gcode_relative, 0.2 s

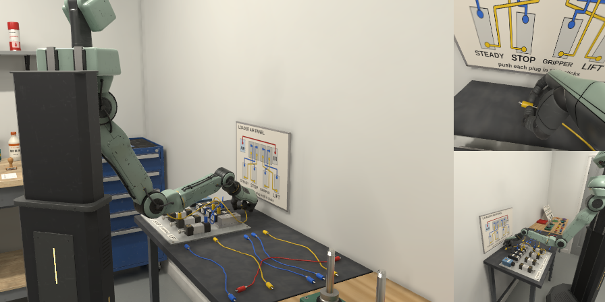R 666 -365 12, 42 25 -88, 51 -86 0, 0, tips 23 42 128, 26 69 130, 8 53 78, -14 50 70. Base. Camera -1187 -768 651, 95 24 -19, 25 -97 0

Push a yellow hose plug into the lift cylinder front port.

G91 G1 X-0.2 Y-0.1 Z14.0
M100 (thumb) 0.0 -2.1 1.3
M100 (index) 0.0 1.7 0.5
M100 (middle) 0.0 1.1 -1.6
M100 (ring) 0.0 0.2 -0.9
